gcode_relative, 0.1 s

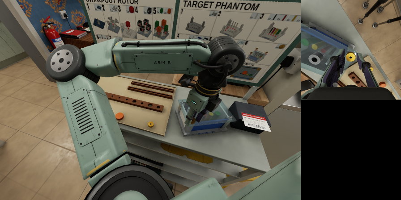R 394 -273 979, 0 0 -100, -22 98 0, 34. Base. Head -23 47. Camera 229 -31 1347, 63 -27 -73, -39 -92 0

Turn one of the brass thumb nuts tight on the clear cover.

G91 G1 X0.2 Y0.5 Z-0.5 A0.0 B0.0 C12.1 S34.2
